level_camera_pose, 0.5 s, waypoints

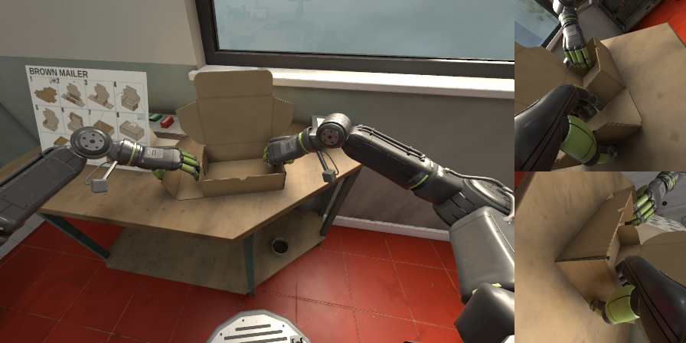R 62 396 449, -6 84 54, -99 1 -13, 3, tips 14 36 124, 20 54 125, 3 54 125, -12 55 121, -28 54 110. L -219 395 380, 19 95 24, -96 24 -16, 61, tips 15 -9 125, 21 -84 125, 4 -85 125, -13 -85 121, -28 -87 109. Base. Head -5 44. Camera 422, 0 69 72, 100 0 0
R516599362494584554401501487003t500500500i500500500m500500500r500500500l500500500 L445599345519595524404524484061t500500500i500500500m500500500r500500500l500500500 B500500500 E500500

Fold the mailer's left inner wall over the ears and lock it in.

R516602362495585553401501488000t506540478i499478489m501489494r501497498l501499500 L451589346537589527409541489055t500493500i500505500m500502500r500506500l500506500
